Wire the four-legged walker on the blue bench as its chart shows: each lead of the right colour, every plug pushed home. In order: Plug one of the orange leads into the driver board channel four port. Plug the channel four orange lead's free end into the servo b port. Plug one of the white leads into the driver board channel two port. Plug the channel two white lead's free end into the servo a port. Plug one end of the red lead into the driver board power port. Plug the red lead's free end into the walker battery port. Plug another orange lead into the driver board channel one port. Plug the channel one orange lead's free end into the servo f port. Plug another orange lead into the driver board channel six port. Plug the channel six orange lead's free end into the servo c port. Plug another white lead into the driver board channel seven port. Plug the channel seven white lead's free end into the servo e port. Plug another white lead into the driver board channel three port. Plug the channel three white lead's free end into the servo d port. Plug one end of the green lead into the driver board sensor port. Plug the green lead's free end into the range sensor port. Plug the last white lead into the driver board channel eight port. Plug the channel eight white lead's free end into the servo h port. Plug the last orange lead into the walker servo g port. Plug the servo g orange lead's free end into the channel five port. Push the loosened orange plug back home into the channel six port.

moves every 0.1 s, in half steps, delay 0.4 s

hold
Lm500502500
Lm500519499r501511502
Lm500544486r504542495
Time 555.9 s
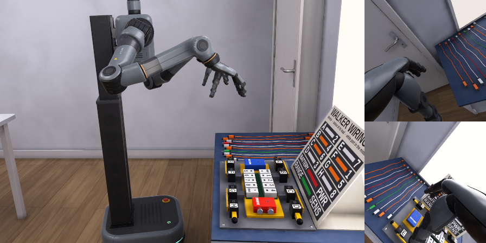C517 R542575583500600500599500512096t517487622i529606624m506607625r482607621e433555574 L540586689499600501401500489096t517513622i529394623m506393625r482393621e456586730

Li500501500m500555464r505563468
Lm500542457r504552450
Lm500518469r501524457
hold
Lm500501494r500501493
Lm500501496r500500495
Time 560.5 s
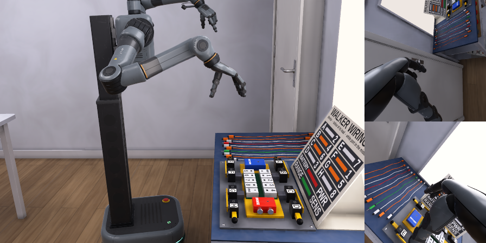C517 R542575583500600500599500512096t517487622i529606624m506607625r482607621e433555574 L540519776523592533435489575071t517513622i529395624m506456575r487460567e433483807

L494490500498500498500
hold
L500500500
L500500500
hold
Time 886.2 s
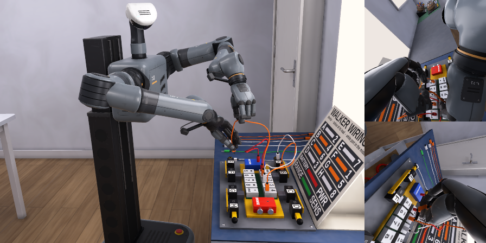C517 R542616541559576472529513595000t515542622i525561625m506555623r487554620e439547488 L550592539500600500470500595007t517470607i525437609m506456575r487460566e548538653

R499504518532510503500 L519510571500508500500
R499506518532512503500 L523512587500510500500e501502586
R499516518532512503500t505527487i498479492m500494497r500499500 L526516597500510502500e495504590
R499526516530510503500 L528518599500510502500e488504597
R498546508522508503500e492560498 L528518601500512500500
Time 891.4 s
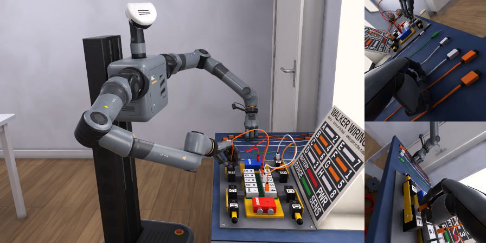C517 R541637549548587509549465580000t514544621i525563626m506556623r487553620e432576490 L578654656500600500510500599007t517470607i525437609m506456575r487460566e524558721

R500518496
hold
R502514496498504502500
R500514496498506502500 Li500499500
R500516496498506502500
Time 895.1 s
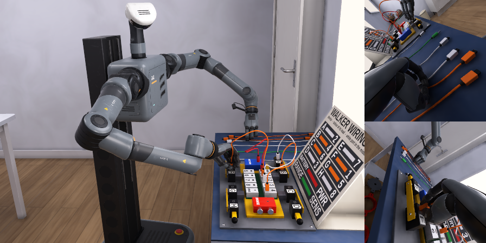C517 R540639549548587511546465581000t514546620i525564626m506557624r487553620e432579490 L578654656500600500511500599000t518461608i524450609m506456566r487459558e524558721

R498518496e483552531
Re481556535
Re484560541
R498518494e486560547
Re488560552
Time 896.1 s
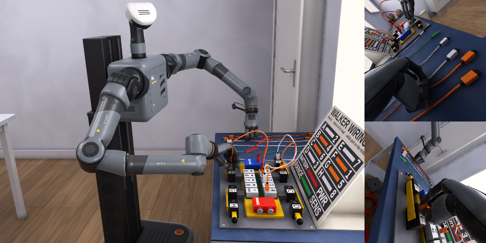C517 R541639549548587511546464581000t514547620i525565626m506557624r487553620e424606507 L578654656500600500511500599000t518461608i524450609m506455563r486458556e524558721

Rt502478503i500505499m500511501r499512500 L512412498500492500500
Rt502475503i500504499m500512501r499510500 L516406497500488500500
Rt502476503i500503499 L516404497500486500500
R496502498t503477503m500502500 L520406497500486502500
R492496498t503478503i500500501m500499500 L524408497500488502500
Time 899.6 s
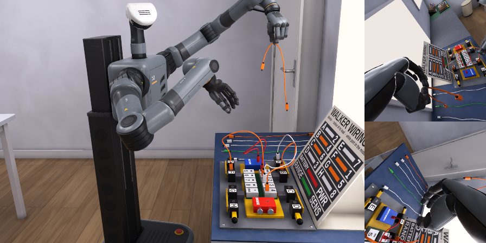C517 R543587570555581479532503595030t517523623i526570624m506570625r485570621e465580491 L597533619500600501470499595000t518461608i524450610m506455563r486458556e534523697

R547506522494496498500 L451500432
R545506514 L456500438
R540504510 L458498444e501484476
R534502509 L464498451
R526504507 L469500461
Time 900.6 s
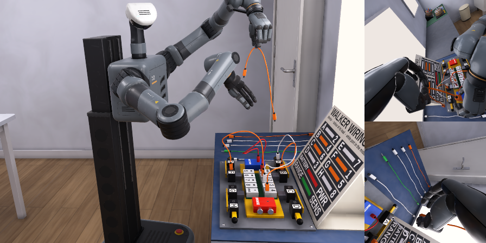C517 R563588582559575469527519595030t517523623i526570624m506570625r485570621e491577503 L572533584500600500471500596000t517461608i524450609m506455563r486458556e536517685

hold
R500500500
hold
hold
hold
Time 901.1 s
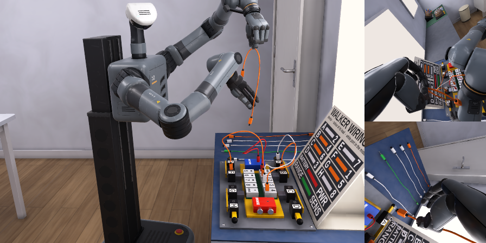C517 R565589583559575469527519595030t517523623i526570624m506570625r485570621e492577504 L569533580500600500471500596000t517461608i524450609m506455563r486458556e537516683

hold
hold
hold
hold
hold
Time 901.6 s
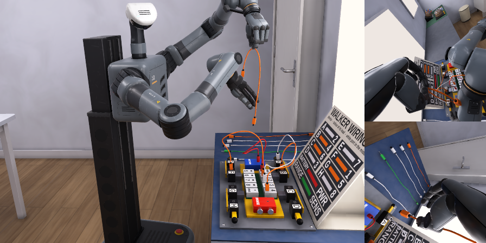C517 R565589583559575469527519595030t517523623i526570624m506570625r485570621e492577504 L569533580500600500471500596000t517461608i524450609m506455563r486458556e537516683

hold
hold
hold
hold
hold
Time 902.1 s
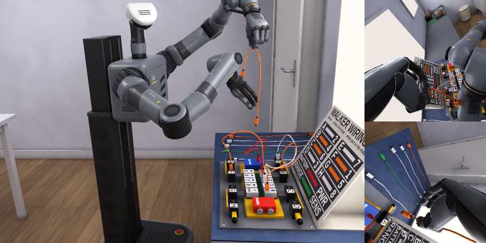C517 R565589583559575469527519595030t517523623i526570624m506570625r485570621e492577504 L569533580500600500471500596000t517461608i524450609m506455563r486458556e537516683

hold
hold
hold
hold
hold
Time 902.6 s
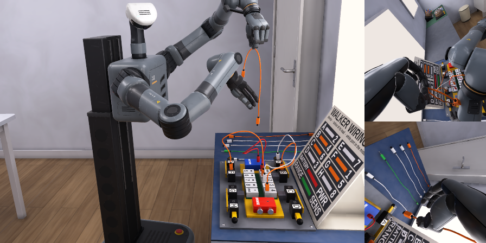C517 R565589583559575469527519595030t517523623i526570624m506570625r485570621e492577504 L569533580500600500471500596000t517461608i524450609m506455563r486458556e537516683

hold
hold
hold
hold
hold
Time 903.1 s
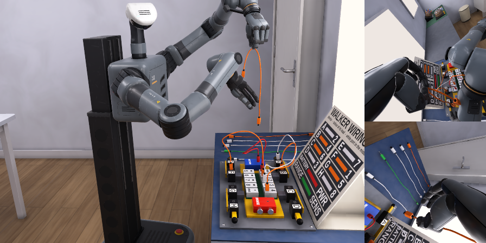C517 R565589583559575469527519595030t517523623i526570624m506570625r485570621e492577504 L569533580500600500471500596000t517461608i524450609m506455563r486458556e537516683

hold
hold
hold
hold
R512518494500512500500r500501500
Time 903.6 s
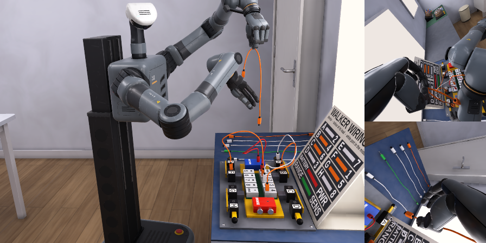C517 R565589583559575469527519595030t517523623i526570624m506570625r485570621e492577504 L569533580500600500471500596000t517461608i524450609m506455563r486458556e537516683

R526538487500522502500
R531546485502528504500
R531548483502528502500
R525540485500524500500
R518528489500518500500
R510514496500510500500
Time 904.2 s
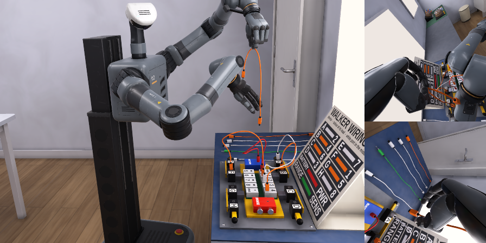C517 R569594581554575463537519591030t517523623i526570624m506570625r485571621e493578505 L569533580500600500471500596000t517461608i524450609m506455563r486458556e537516683

hold
R500500500
hold
Rt500502500i500498500m500497500r500497500
R500498500502498500500t500504500i500496500m500495500r500494500
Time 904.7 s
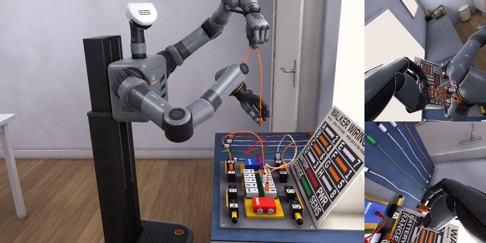C517 R574602578546576454552518583030t517523623i526570624m506570625r485571621e495581507 L569533580500600500471500596000t517461608i524450609m506455563r486458556e537516683

R500498502502496498500t500504500m500495500
R500498500t500504500i500496500m500495500r501494500
Rt500504500i500496500m500495500r501494500
Ri500496500m500495500r501494500
Rt500504500i500496500m500495500r501494500
Rt500504500i500496500m500495500r501494500
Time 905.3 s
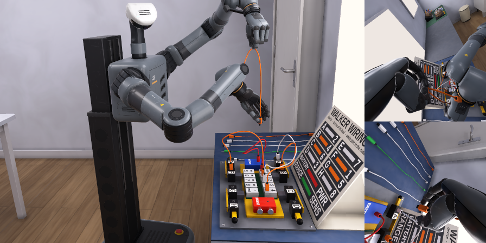C517 R574602578547576456551517584023t517527623i525567624m506566625r486566621e494582507 L569533580500600500471500596000t517461608i524450609m506455563r486458556e537516683

Rt500504500i500496500m500495500r501494500
Rt500504500i500495500m500495500r501494499
Rt500499500i500495500m500497500
Rt501510497i500495498m500498498r500499500
Rt502520493i499491496m500496497
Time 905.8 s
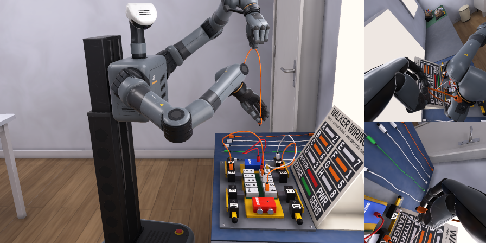C517 R574602578548576456551517585011t517532623i525561625m506558625r487557621e494582507 L569533580500600500471500596000t517461608i524450609m506455563r486458556e537516683

Rt504528488i499487494m500494496
Ri499484493
Ri498480492m500494498r500499500
Ri498479491
Rt506522491i498478491
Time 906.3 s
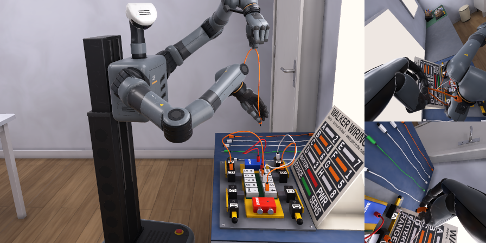C517 R574602578548576456551517585003t516536623i525559625m506554623r487552621e494582507 L569533580500600500471500596000t517461608i524450609m506455563r486458556e537516683

Rt506523490i498477490m500494497r500499500
R498498496502500500500t506524489m500493497 L500496496
R493486478510498502500i498477490r500499500 L501486480
R486470454520496503500m500494497 L502476460
R482460435528496503500 L504472442
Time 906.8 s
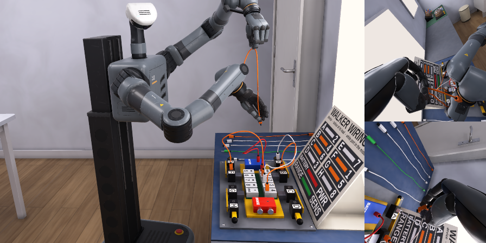C517 R574602578548576456550517585000t515540621i525560625m506552623r487551621e494582507 L569533580500600500471500596000t517461608i524450609m506455563r486458556e537516683

R479458423532498503500 L505472430e499482428
R479462417532498503500 L505480426e495484422
R479470413530496503500 L507490426e495492420
R479482411528496503500 L509504424e495500420
R481492409526498503500 L509514420e493504420
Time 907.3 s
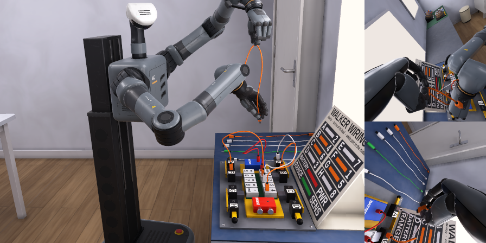C517 R571596570547582468548506587000t515540622i525560625m506551623r487550621e485582500 L570529572500600500471500596000t517461608i524450609m506455563r486458556e538514674

R482500407524498503500t505526488i498479492m500493497r500499500 L507524420
R481506409524498503500 L507530420
R475522417520498503500 L507544426
R469538427514498501500 L507558430
R466556443t506526488i498477491m500492496r500499500 L506574442
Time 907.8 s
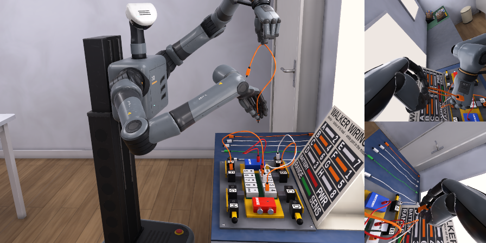C517 R565590546545589494546483587000t515540622i525560625m506551623r487550621e463585493 L572527551500600500471499596000t517461608i524450609m506455563r486458556e536513651

R466570457502500502500 L506588454e505534472
R475580473 L505596468e512532490
R483584485 L503598480e520534503
R492588496 L502596492e525534515
R500590504 L500594498e523532519
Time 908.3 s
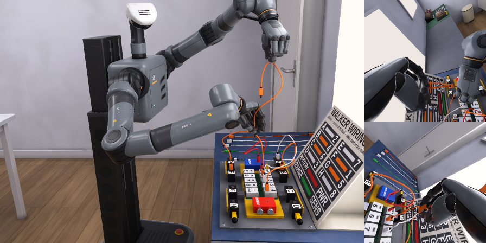C517 R558598525544589509544469584000t515541621i525561626m506551624r487549621e448593494 L574541530500600501471500596000t517461608i524450609m506455563r486458556e534520632

R505586516 L500588500e521530515
R509580528 L500578502e516526511
R516556545 L498554502
R520528557 L498530502
R518510553 L498512502
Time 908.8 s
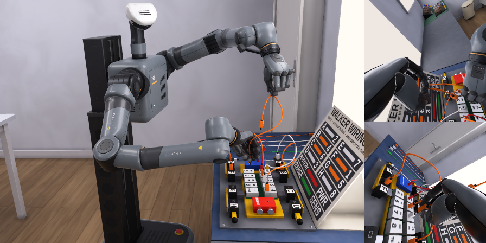C517 R554621522543590510544469584000t515542622i525561626m506551624r487549621e441602499 L575568525500600500471500596000t517461608i524450609m506455563r486458556e538529632

R512504542 L500504500
R507502522
L500500500
hold
hold
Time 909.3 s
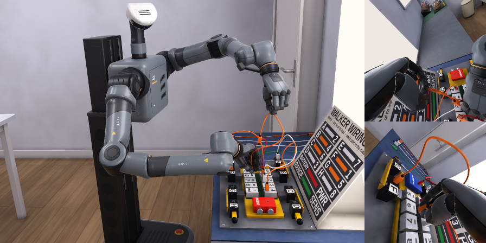C517 R558634533543590510544469584000t515542622i525561626m506551624r487549621e443607504 L574581525500600500471500596000t517461608i524450609m506455563r486458556e541534634

hold
hold
hold
hold
hold
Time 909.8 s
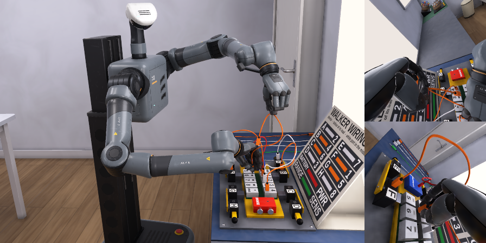C517 R559635537543590510544469584000t515542622i525561626m506551624r487548621e444608504 L575582525500600500471500596000t517461608i524450609m506455563r486458556e541534634

hold
hold
hold
hold
hold
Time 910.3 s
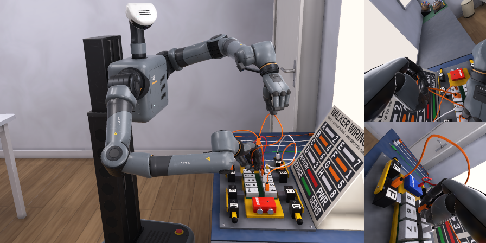C517 R559635536543590510544469584000t515542622i525561626m506551624r487548621e444608504 L575581525500600500471500596000t517461608i524450609m506455563r486458556e541534634

hold
hold
hold
hold
hold
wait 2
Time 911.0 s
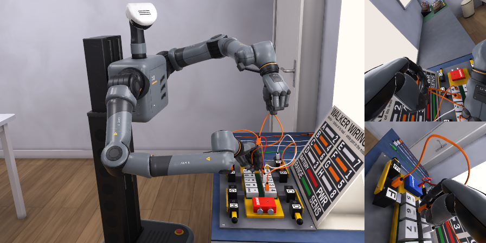C517 R559635536543590510544469584000t515542622i525561626m506551624r487548621e444608504 L575581525500600500471500596000t517461608i524450609m506455563r486458556e541534634

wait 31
R500504500502498502500
R500508498504498504500
R500508500
R500508500
R500508500
R498506500
hold
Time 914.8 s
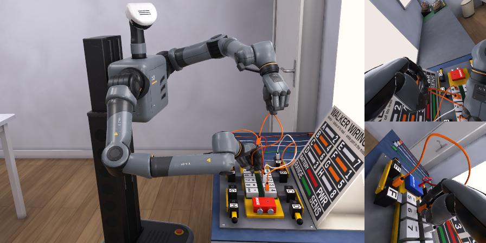C517 R559636536542590512544469584000t515542622i525561626m506551624r487548621e445608504 L575581525500600500471500596000t517461608i524450609m506455563r486458556e541534634

R500504500
hold
hold
R500504500
R500508500500504502500
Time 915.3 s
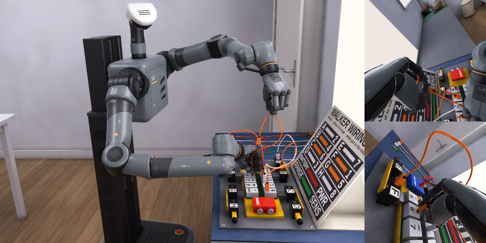C517 R559637536542590512544468584000t515542622i525561626m506551624r487548621e445608505 L575581525500600500471500596000t517461608i524450609m506455563r486458556e541534634

R500514500500506502500
R498516498
R498518498
R500520496498496500500
R502520496498492502500
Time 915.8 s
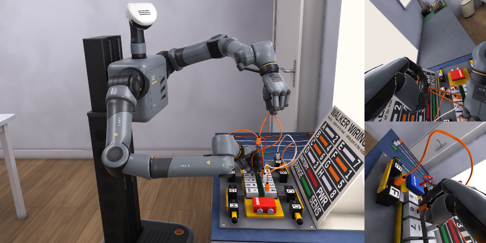C517 R559637536542590512546468583000t515542622i525561626m506551624r487548621e445608505 L574581525500600500471500596000t517461608i524450609m506455563r486458556e541534634

R502518496500490502500
R502520496498492502500
hold
R500518496498502502500
R498516496500506502500
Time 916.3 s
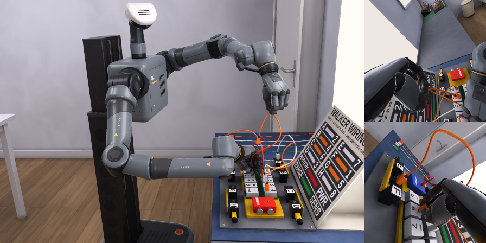C517 R559638536542590513543468585000t515543621i525562626m506552624r487548621e445609505 L574581526501600500471500596000t517461608i524450609m506455563r486458556e541534634

R498518496498506502500t506525487i498475489m500490495r500499500
R500520496498504502500
hold
hold
R500502498500500502500t506524488i498475490m500491495
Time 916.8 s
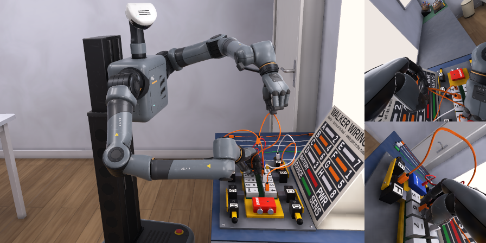C517 R559639536542590513543468584000t515543621i525562626m506552624r487548621e445609506 L574581526501600500471500596000t517461608i524450609m506455563r486458556e541534634

R500502496498500502500t505515493i499482493m500497497r500506500
R500504496t503496500i500497497m500509499r499511500
Rt502482503i501507499m500519502r498519500
Rt502479503i501507499m500516501r499514500
R498500498t501478502i501507499m500512500r499509500
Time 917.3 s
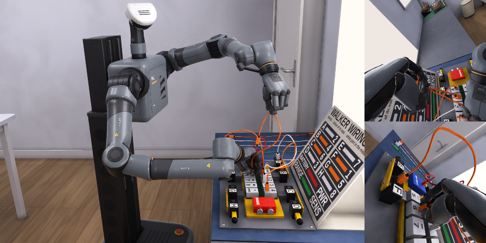C517 R559639536541590513544468584000t515543621i525562626m506552624r487548621e445609505 L575581526500600500471500596000t517461608i524450609m506455563r486458556e541534634

R490490498t501483501i500503499m500503499r499508500
R482474499t500483502r499508500
R476454499498500500500t500487501i500499500r500504500
R470440495496498498500t499501500r500500501
R461436481488494498500t499506500m500499500r500498500
